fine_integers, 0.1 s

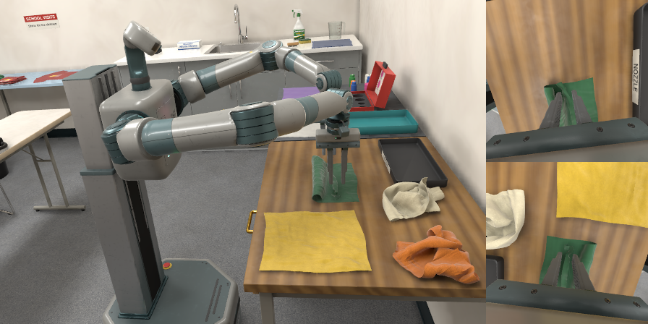R 692 -102 881, 0 0 -100, -100 0 0, 26. L 678 112 886, 0 0 -100, 100 0 0, 26. Base. Camera 604 -1266 1497, -16 89 -42, 99 14 -9
69174,-10209,88112,22161,-22216,46,2621,67833,11239,88638,22190,22200,23,2556,0,0,0

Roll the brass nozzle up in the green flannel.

69266,-10190,89707,22163,-22207,57,2621,67888,11394,90244,22193,22202,37,2556,-16,20,3
